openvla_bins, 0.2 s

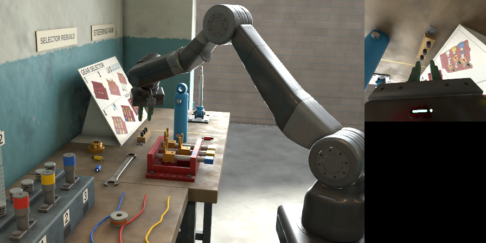R -137 -16 1504, -15 73 66, -96 6 -28, 23. Base. Camera 477, 3 -96 -27

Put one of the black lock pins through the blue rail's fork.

126 138 132 129 129 129 52 128 128 128
